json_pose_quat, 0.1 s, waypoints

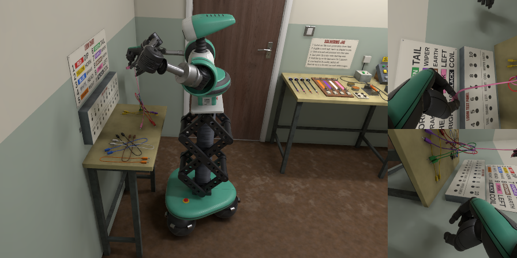R 481 -386 981, 76 0 -65, 0 100 0, 10, tips 15 29 124, 15 65 126, 6 44 74, -10 40 66, -22 39 60. L 427 19 1187, 47 36 -81, -67 74 -5, 0, tips 16 -36 124, 16 -57 126, 7 -45 63, -10 -43 56, -22 -41 51. Base. Camera 35 1625 1768, 1 -85 -52, -100 -3 4
{"right": {"position": [0.481, -0.386, 0.981], "rotation": [0.417, 0.001, 0.909, -0.001], "gripper": 0.010, "thumb": [0.015, 0.029, 0.124], "index": [0.015, 0.065, 0.126], "middle": [0.006, 0.044, 0.074], "ring": [-0.010, 0.040, 0.066], "little": [-0.022, 0.039, 0.060]}, "left": {"position": [0.427, 0.019, 1.187], "rotation": [0.299, -0.347, 0.885, 0.087], "gripper": 0.000, "thumb": [0.016, -0.036, 0.124], "index": [0.016, -0.057, 0.126], "middle": [0.007, -0.045, 0.063], "ring": [-0.010, -0.043, 0.056], "little": [-0.022, -0.041, 0.051]}, "base": [0.000, 0.000, 0.000]}

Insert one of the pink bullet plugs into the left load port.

{"right": {"position": [0.482, -0.387, 0.981], "rotation": [0.418, 0.001, 0.908, -0.003], "index": [0.015, 0.064, 0.126], "middle": [0.006, 0.043, 0.074], "ring": [-0.010, 0.040, 0.065], "little": [-0.021, 0.039, 0.060]}, "left": {"position": [0.433, 0.029, 1.241], "rotation": [0.314, -0.243, 0.917, 0.029], "thumb": [0.020, -0.063, 0.112], "index": [0.022, -0.029, 0.112], "ring": [-0.011, -0.043, 0.055], "little": [-0.021, -0.041, 0.052]}}
